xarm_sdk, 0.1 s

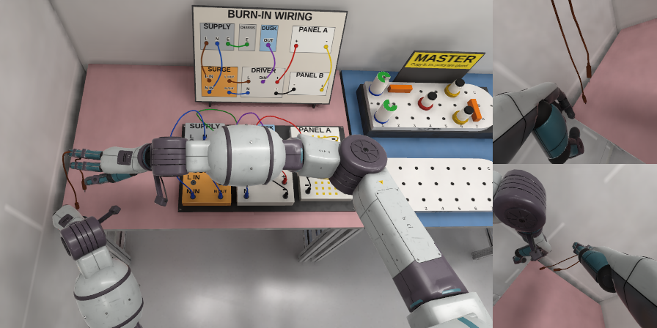R 680 340 251, 30 8 -95, 36 91 19, 35, tips 72 128 91, 37 177 120, 6 190 125. L 603 510 73, -1 0 -100, -75 -66 1, 10, tips 25 -36 133, 26 -80 135, 9 -54 93. Base. Camera 216 198 1201, 38 -18 -91, -28 -96 7
right.set_servo_cartesian([679.7, 340.1, 250.9, 168.6, 14.3, 155.9])
right.set_gripper_position(251)
right.move_thumb(71.9, 128.1, 91.5)
right.move_index(37.5, 177.3, 119.8)
right.move_middle(6.3, 190.0, 125.3)
left.set_servo_cartesian([602.9, 509.6, 73.2, 179.6, 0.5, -48.8])
left.set_gripper_position(72)
left.move_thumb(24.5, -36.5, 132.8)
left.move_index(26.5, -79.7, 135.2)
left.move_middle(8.7, -54.1, 92.7)
base.move(0.0, 0.0, 0.0)

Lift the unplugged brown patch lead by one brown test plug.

right.set_servo_cartesian([696.1, 322.7, 243.2, 168.2, 14.1, 156.0])
right.move_thumb(72.0, 128.1, 91.5)
right.move_index(37.9, 177.8, 119.3)
right.move_middle(6.1, 190.4, 124.9)
left.set_servo_cartesian([603.2, 509.0, 73.5, 179.6, 0.5, -48.9])
left.move_thumb(24.5, -36.0, 133.0)
left.move_index(26.5, -79.9, 135.2)
left.move_middle(8.7, -54.2, 93.2)
base.move(0.1, -0.1, 0.0)
